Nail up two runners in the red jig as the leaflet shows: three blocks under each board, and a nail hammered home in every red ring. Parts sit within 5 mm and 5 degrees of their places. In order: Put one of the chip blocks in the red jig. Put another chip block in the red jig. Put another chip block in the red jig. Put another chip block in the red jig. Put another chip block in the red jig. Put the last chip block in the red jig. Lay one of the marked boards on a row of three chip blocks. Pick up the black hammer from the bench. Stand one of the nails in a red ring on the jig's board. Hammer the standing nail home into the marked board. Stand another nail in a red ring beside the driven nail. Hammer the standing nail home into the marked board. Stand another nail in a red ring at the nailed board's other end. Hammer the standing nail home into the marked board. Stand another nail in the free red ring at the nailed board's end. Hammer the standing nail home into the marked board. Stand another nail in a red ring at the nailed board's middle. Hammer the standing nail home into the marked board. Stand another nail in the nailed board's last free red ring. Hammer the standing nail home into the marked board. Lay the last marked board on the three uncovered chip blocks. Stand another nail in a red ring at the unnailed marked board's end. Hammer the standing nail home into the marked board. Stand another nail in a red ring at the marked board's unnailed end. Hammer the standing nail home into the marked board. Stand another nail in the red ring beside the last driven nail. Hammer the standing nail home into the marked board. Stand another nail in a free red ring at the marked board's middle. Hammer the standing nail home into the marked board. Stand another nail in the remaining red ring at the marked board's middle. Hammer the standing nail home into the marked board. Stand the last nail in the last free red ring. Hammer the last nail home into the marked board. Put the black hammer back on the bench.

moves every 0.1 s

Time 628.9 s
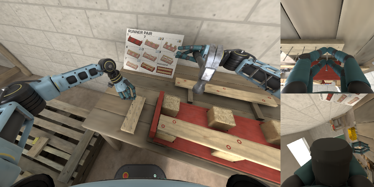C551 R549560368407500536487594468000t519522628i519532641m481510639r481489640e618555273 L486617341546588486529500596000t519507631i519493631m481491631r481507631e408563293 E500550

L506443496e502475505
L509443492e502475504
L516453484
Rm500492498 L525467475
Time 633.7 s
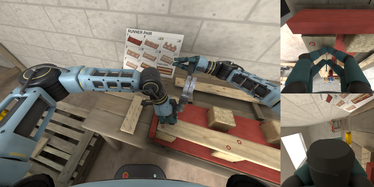C551 R548570368407499536491598480000t519522628i519532641m481510640r481489640e616561273 L533601300547588488529498596000t519507631i519493631m481490631r481506631e431552302 E500550

R501446495479500507500i500466495m500492498e505477497
R501475498i500464494m500492497e501488501
Ri500461493e499495503
Ri500457492
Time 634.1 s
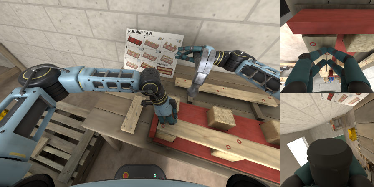C551 R549561367407499536487595470000t519523627i519533641m481507638r481489640e618555272 L533601300547587488529497596000t519507631i519493631m481491631r481507631e431553302 E500550

Rt500531465i500455491m500491497
Ri500452489m500493498
Ri500450488
Ri500447486m500495499
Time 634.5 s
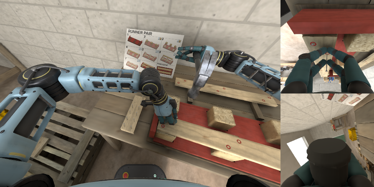C551 R549560367407498536487595471000t519523627i519532641m481506638r481489640e618556273 L533601300547587488529497596000t519507631i519493631m481491631r481507631e431553302 E500550

Ri500468496
Ri500480499m500495499
Ri500483499m500495499 L499500500
Ri500482500
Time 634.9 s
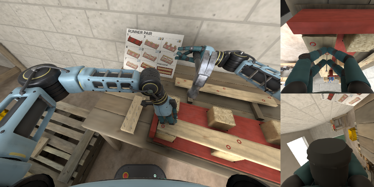C551 R548561367407498536487595471000t519526625i519539641m481508639r481489640e618556273 L533602301547587488529497596000t519507631i519493631m481491631r481507631e431553302 E500550

Rm500494499
hold
Rt500528468
Rt500527469
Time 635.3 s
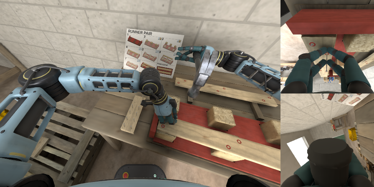C551 R549561367407498536487595471000t519527624i519540641m481510639r481489640e618556273 L533602301547587488529497596000t519507631i519493631m481491631r481507631e431553302 E500550

Rm500493499
Rt500527470
Rm500494499
hold
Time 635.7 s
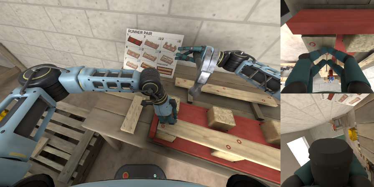C551 R549561367407498536487595471000t519526625i519539641m481514640r481489640e618556273 L533602301547587488529497596000t519507631i519493631m481491631r481507631e431553302 E500550

Rt500527471m500491498
Rm500490498
Rt500527471i500477500m500490498
Ri500475499
Ri500472499 L499499499
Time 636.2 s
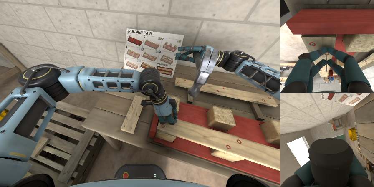C551 R548561367407498536487595471000t519526625i519538641m481513640r481489640e618556273 L533602301547587488529497596000t519507631i519493631m481491631r481507631e431553302 E500550

Ri500468498m500489498 L499495499
Ri500465497 L499490499
Ri500463496m500488497 L499483499
Ri500460495 L496480502
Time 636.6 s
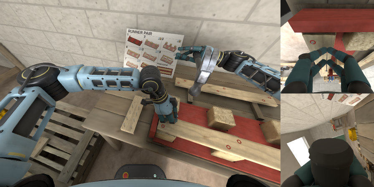C551 R548561367407498536487595471000t519525626i519537641m481513640r481489640e618556272 L533599301547587488529497596000t519507631i519493631m481491631r481507631e431551302 E500550

Ri500457494m500488497 L485483511
Ri500456493 L473489522
Rt500529469i500453491 L462494532499500500500
Ri500451490 L456497538
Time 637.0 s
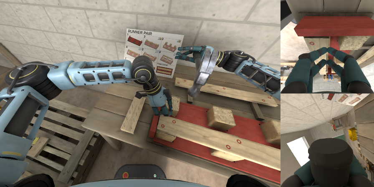C551 R548561367407498536487595471000t519524626i519535641m481509639r481489640e618556273 L526594307547587488529497596000t519507631i519493631m481491631r481507631e424551301 E500550

Ri500449488 L453499541
Ri500446487 L453499541
Rt500530468i500445486 L452500541
Ri500443483m500492498 L453500541
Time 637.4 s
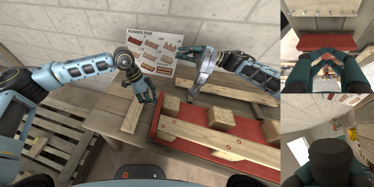C551 R549561367407498536487595471000t519523627i519533641m481509639r481489640e618556272 L509594322547587487529498596000t519507631i519493631m481491631r481507631e414552297 E500550

Ri500443483 L453500541500500501500
Rt500531467i500442483 L455502539
Ri500442482 L459509534
Rt500532466m500492498 L467519526
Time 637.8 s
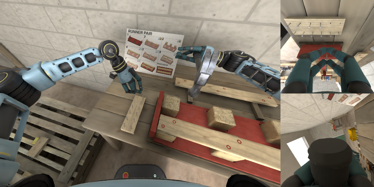C551 R549561367407499536487595471000t519522627i519532641m481509639r481489640e618556272 L494595336547587487529499596000t519507631i519493631m481491631r481507631e408554294 E500550

Ri500442481 L477531517
L485541509
L491547504
L493547501
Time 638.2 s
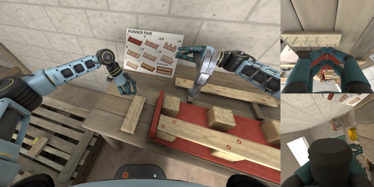C551 R549561367407499536487595471000t519522628i519531641m481508639r481489640e618556272 L487608341547587487529499596000t519507631i519493631m481491631r481507631e407559293 E500550

L496539500
Rm500493499 L497530499
L498521498
Rm500494499 L499515498
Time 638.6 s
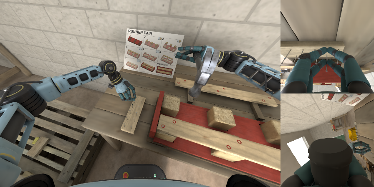C551 R549561367407498536487595471000t519522628i519531641m481511640r481489640e618556272 L486620341547588487529499596000t519507631i519493631m481491631r481507631e408564292 E500550

Rm500494499 L499509498
Rm500494499
hold
Rm500492498 L499499499
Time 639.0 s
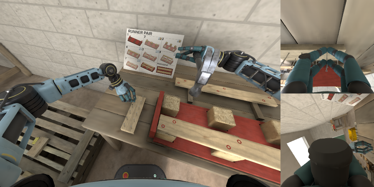C551 R549561367407498536487595471000t519522628i519531641m481515641r481489640e618556272 L486623341547588487529499596000t519507631i519493631m481491631r481507631e408565292 E500550

Rm500491498
Rm500490498
Rm500488497
hold
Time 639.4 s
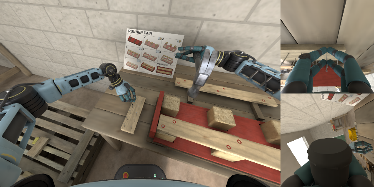C551 R549561367407498536487595471000t519522628i519531641m481512640r481489640e618556272 L486623341546588487529499596000t519507631i519493631m481491631r481507631e408565292 E500550

Rm500488497 L500498499
Rm500489497
Rm500491498
hold
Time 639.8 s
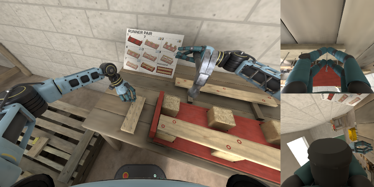C551 R549561367407498536487595471000t519522628i519531641m481508639r481489640e618556272 L486622341546588487529499596000t519507631i519493631m481491631r481507631e408565292 E500550

hold
L499500499
hold
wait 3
L498499498
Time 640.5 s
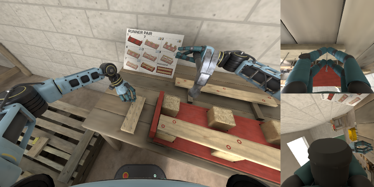C551 R549561367407498536487595471000t519522628i519531641m481509639r481489640e618556272 L486623341546588487529499596000t519507631i519493631m481491631r481507631e408565292 E500550

L497500498
hold
hold
L499500499
Rm500492498 L499501499
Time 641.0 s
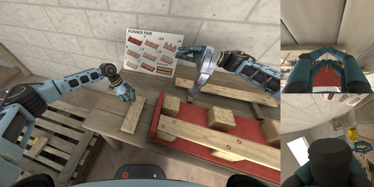C551 R549561367407498536487595471000t519522628i519531641m481509639r481489640e618556272 L486623341547588487529499596000t519507631i519493631m481491631r481507631e408565292 E500550

L499502499
L499503498
hold
Rm500492498
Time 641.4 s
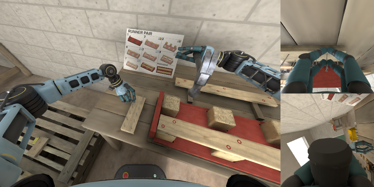C551 R549561367407498536487595471000t519522628i519531641m481509639r481489640e618556272 L486624341546588487529499596000t519507631i519493631m481491631r481507631e408566292 E500550

hold
hold
Rm500493499
Rm500494499
hold
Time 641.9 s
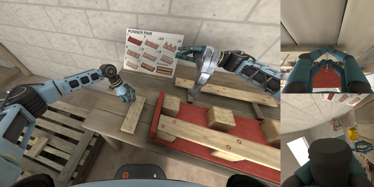C551 R549561367407498536487595471000t519522628i519531641m481512640r481489640e618556272 L486624341546588487529499596000t519507631i519493631m481491631r481507631e408566292 E500550

Rm500492498
Rm500493498
Rm500492498 L499500499
Rm500491498 L500502499
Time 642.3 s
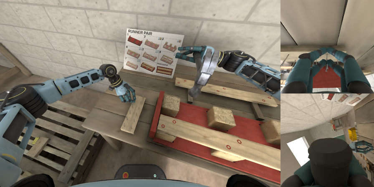C551 R549561367407498536487595471000t519522628i519531641m481513640r481489640e618556272 L486624341546588487529499596000t519507631i519493631m481491631r481507631e408566292 E500550

Rm500489498 L500505499
L499509499
Rm500488498 L499510499i500501500
Lt500502500i500498500m500498500r500503500
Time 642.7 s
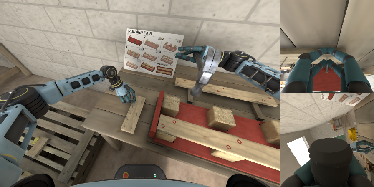C551 R549561367407498536487595471000t519522628i519531641m481512640r481489640e618556272 L486626341546588487529499596000t519507631i519493631m481492631r481506630e408567292 E500550

Lt500506500i500494500m500495500r500507500
Rm500487497 Lt500507501i500493501m500494501r500508501
Rm500486497
Lt500503500i500497500
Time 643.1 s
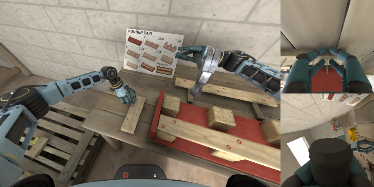C551 R549561367407498536487595471000t519522628i519531641m481512640r481489640e618556272 L486627341546588487529499596009t519513631i519487631m481488631r481512631e409567292 E500550

hold
Rm500487497 Lm500499500
Rm500486496 L499495499
L499486499
L499477499e498487502
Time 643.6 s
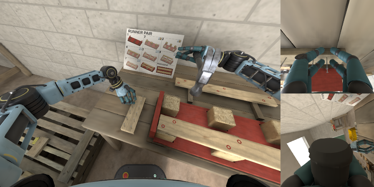C551 R549561367407498536487595471000t519522628i519531641m481508639r481489640e618556272 L486626341547588488529498596013t519515631i519485631m481486631r481514631e408566292 E500550

Rm500492498 L499471499
L500466499
Rm500494499 L501459498
Rm500494499 L502451498
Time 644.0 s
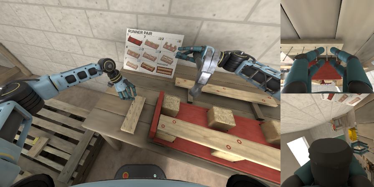C551 R549561367407498536487595471000t519522628i519531641m481509639r481489640e618556272 L486616341547588488529498596013t519515631i519485631m481486631r481514631e407561293 E500550

L503446498
L504443497
L504442497
Rm500488497 L504450497
